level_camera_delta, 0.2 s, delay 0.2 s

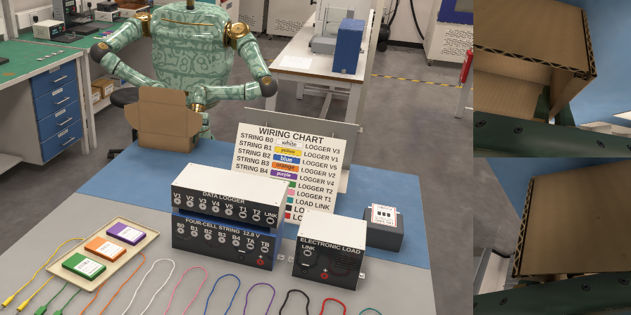R -361 857 1809, -21 76 -62, 98 14 -17, 31. L -144 849 1761, -11 81 -57, 98 0 -19, 9. Base. Camera 893, 2 46 89, 100 -5 0

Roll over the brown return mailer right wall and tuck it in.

R500490497505501481500 L500500500500500500491 B500500500
